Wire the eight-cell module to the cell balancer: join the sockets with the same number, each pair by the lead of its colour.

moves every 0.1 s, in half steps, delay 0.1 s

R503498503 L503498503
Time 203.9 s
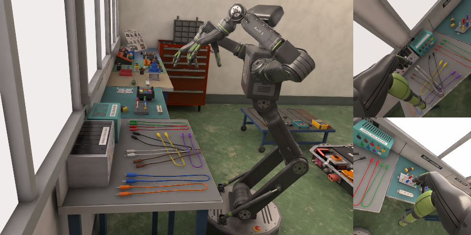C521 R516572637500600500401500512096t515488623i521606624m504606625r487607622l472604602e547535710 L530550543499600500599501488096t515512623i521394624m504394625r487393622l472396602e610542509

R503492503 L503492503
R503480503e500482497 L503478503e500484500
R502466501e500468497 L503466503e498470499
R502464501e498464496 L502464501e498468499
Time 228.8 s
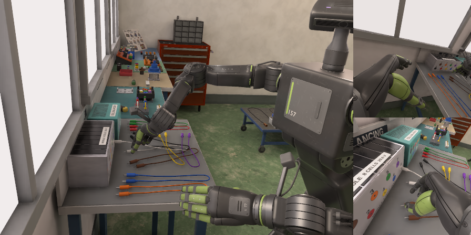C521 R465630503455589495488500599014t515526624i515568625m507543574r490540566l479539559e522564543 L522600393469553579595524521096t515512623i521394624m504394625r487393622l472396602e634600359

R539500405
R538504409
R537512416500498500500
R527530441
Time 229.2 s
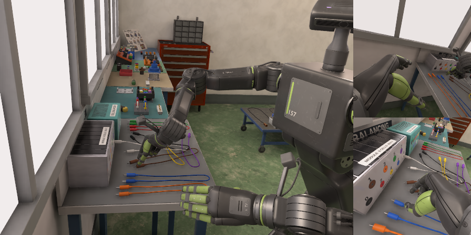C521 R474631482455589495487500599014t515526624i515568625m507543574r490540566l479539559e521566527 L523600393469553579595524521096t515512623i521394624m504394625r487393622l472396602e634600359

R513548472
R501552493
R493544499
R480526499
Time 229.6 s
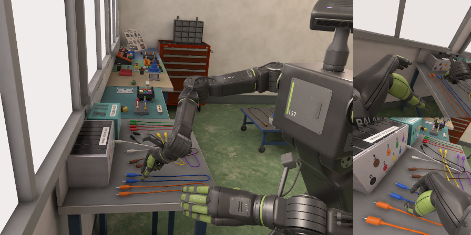C521 R477640473455589495487499599014t515526624i515568625m507543574r490540566l479539559e522572517 L523600392469553579595524521096t515512623i521394624m504394625r487393622l472396602e634600359

R470508498
R467498498
R472496499
R483496501
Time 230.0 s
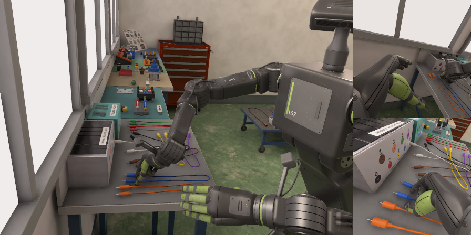C521 R471644472455589495487499599014t515526624i515568625m507543574r490540566l479539559e523574514 L523600393469553579595524521096t515512623i521394624m504394625r487393622l472396602e634600359

hold
hold
hold
hold
hold
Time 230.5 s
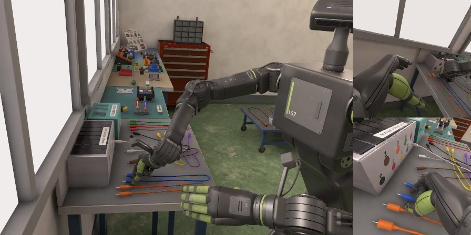C521 R469643472455589494487499599014t515526624i515568625m507543574r490540566l479539559e524574513 L523600393469553579595524521096t515512623i521394624m504394625r487393622l472396602e634600359

R502500504
hold
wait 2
R500504503t500505500i500497500
R500510503497500500500
